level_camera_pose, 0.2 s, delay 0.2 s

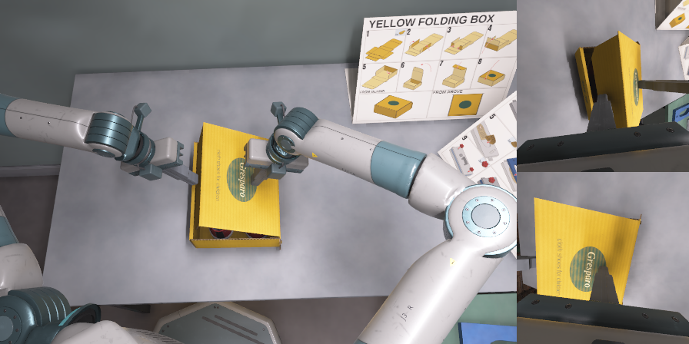R -31 938 364, -33 94 0, 94 33 1, 0. L -182 919 360, 44 90 1, 90 -44 1, 0. Base. Camera 1080, -3 93 38, 100 3 0
R492735341467594500594533501000 L455730340544590501590456501000 B500500500

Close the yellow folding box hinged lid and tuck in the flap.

R491736341467594500594533501000 L454732340544590501590456501000
